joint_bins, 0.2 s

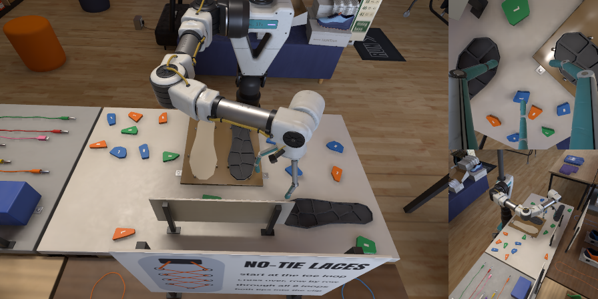R joints 92 16 -83 80 -94 96 53, 551 48 49, -1 0 -100, -98 -18 1, 130, tips 0 -71 199, 62 36 199, -62 35 199. Torso joints 292. Base. Camera 992 -161 733, -63 3 -78, 1 100 3

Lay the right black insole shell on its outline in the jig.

130 101 127 81 125 125 122 190 128 128 128 128 128 128 128 128 128 128 128 128 128
